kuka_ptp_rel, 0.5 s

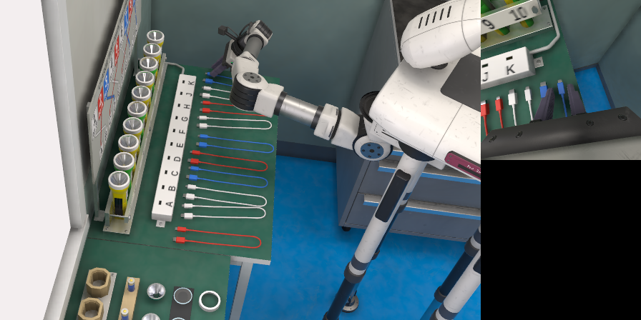R joints -20 94 102 92 121 84 78, 852 -181 807, 51 24 -82, 43 -90 0, 26. Torso joints 562. Base. Camera 24 1297 2285, 28 -60 -75, -84 -53 12

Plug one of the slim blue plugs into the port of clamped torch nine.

PTP_REL {A1 0.27, A2 -0.87, A3 0.92, A4 -1.37, A5 0.78, A6 -1.23, A7 0.33}
